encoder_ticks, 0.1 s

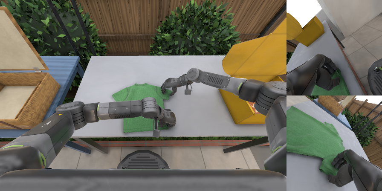R joints 70 40 -98 74 117 -36 -58, 515 -160 16, 2 5 -100, 34 94 5, 29, tips 15 22 125, 21 67 125, 4 65 125, -12 66 122, -27 70 109. L joints 50 13 -86 100 49 -56 1, 293 -125 15, 0 3 -100, -10 99 3, 21, tips 15 -28 124, 21 -65 126, 4 -62 125, -13 -60 122, -28 -64 109. Torso joints 331. Base. Head 0 54. Camera 72 -2 632, 57 0 -82, 0 -100 0
2846,2505,934,2885,3374,1635,1390,29,15,22,125,21,67,125,4,65,125,-12,66,122,-27,70,109,2616,2195,1067,3190,2602,1414,2065,21,15,-28,124,21,-65,126,4,-62,125,-13,-60,122,-28,-64,109,331,0,0,2048,2049,2667

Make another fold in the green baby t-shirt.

2842,2501,937,2880,3375,1637,1386,20,15,27,125,21,63,125,4,60,125,-12,61,122,-27,65,109,2615,2199,1066,3192,2602,1412,2064,14,15,-32,124,21,-60,126,4,-57,125,-13,-54,122,-27,-59,109,331,0,0,2048,2049,2666
